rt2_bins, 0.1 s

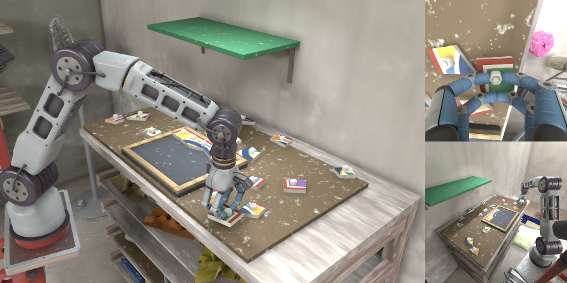R 779 -356 47, -1 0 -100, -91 -41 0, 14, tips 18 -15 130, 18 15 130, -18 6 131, -18 -5 131. Base. Camera 396 -1129 712, 37 81 -47, 91 -41 0

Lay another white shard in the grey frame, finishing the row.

0 135 143 136 128 128 126 254 128 128 128 128 128 128 128 128 128 128 128 128 128 128 128
